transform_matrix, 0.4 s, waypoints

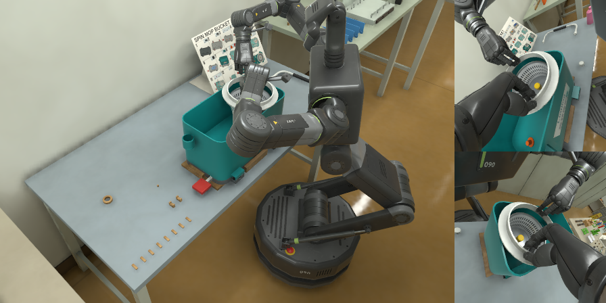R 351 -147 965, 0 0 -100, -23 97 0, 0, tips 16 39 125, 25 51 125, 7 52 124, -10 43 56, -22 42 51. L 303 22 963, 0 0 -100, -23 97 0, 0, tips 15 -39 124, 24 -52 126, 6 -52 124, -10 -43 56, -22 -41 51. Base. Camera 217 1160 1848, 12 -70 -71, -99 -16 0
right matrix: -0.973 -0.230 0.002 0.351 -0.230 0.973 -0.003 -0.147 -0.001 -0.003 -1.000 0.965; gripper: 0.000; thumb: 0.016 0.039 0.125; index: 0.025 0.051 0.125; middle: 0.007 0.052 0.124; ring: -0.010 0.043 0.056; little: -0.022 0.042 0.051
left matrix: -0.973 -0.232 0.003 0.303 -0.232 0.973 0.003 0.022 -0.003 0.002 -1.000 0.963; gripper: 0.000; thumb: 0.015 -0.039 0.124; index: 0.024 -0.052 0.126; middle: 0.006 -0.052 0.124; ring: -0.010 -0.043 0.056; little: -0.022 -0.041 0.051
base: 0.000 0.000 0.000

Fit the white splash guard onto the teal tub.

right matrix: -0.974 -0.228 0.004 0.351 -0.228 0.974 -0.006 -0.146 -0.002 -0.007 -1.000 0.952; thumb: 0.019 0.057 0.118; index: 0.020 0.039 0.119; middle: 0.005 0.045 0.121; ring: -0.011 0.042 0.056
left matrix: -0.973 -0.231 -0.003 0.303 -0.231 0.973 0.001 0.021 0.003 0.002 -1.000 0.950; thumb: 0.018 -0.059 0.117; index: 0.021 -0.039 0.121; middle: 0.005 -0.046 0.121; ring: -0.010 -0.043 0.055; little: -0.021 -0.041 0.051
